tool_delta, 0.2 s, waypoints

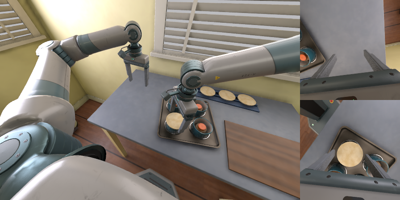R 131 433 268, 0 100 0, -19 0 98, 111. L -72 376 504, 1 100 0, -89 0 45, 103. Base. Camera 503, 0 73 68, 100 0 0

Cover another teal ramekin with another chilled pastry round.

R499500490 B500500500
